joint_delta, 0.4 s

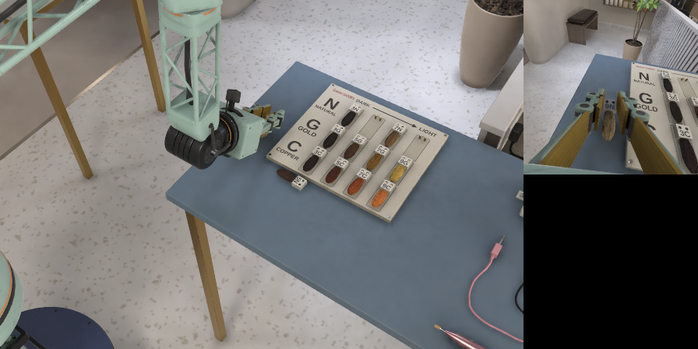R joints -56 58 128 -37 -62 -4, 325 756 55, -7 84 -54, 100 8 0, 25. Torso joints 227. Camera 914 -45 1082, -38 49 -78, 81 58 -3

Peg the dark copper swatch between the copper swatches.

R537484413431580580475
